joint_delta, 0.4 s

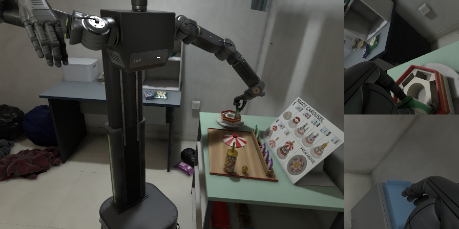R joints 52 114 -28 119 -74 70 -163, 370 -431 601, 0 0 -100, 100 0 0, 81, tips 13 -10 103, 18 89 104, 3 90 105, -11 90 102, -24 88 86. L joints 32 70 -78 49 90 -80 145, 225 624 117, -1 -15 -99, 98 -18 1, 4, tips 13 -27 104, 13 -50 105, 5 -37 60, -8 -34 54, -18 -33 48. Torso joints 941. Base. Camera 905 -564 720, -66 60 -45, 65 76 5

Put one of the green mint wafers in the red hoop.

R499500500500500500500500 L486498488553459544598496t500497499i500503499m500500500r500500500l500500500 B500500500
